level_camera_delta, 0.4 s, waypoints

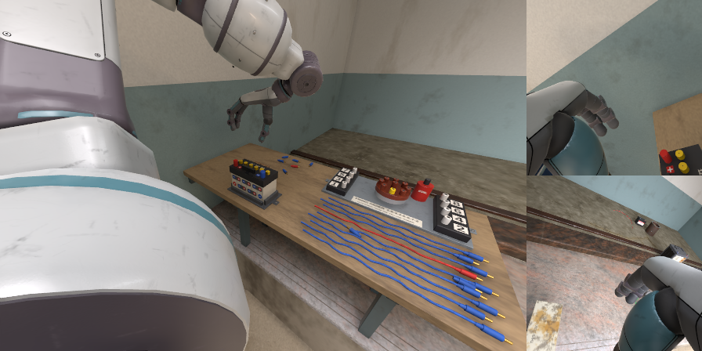R 678 138 -72, 0 100 0, 94 0 33, 119, tips 21 -14 152, 30 130 154, 6 130 155. L -51 190 617, -29 95 11, 88 31 -36, 85, tips 21 -5 153, 34 -111 155, 9 -111 155. Base. Head 70 31. Camera 497, 0 52 86, 100 0 0

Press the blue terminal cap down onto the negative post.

done
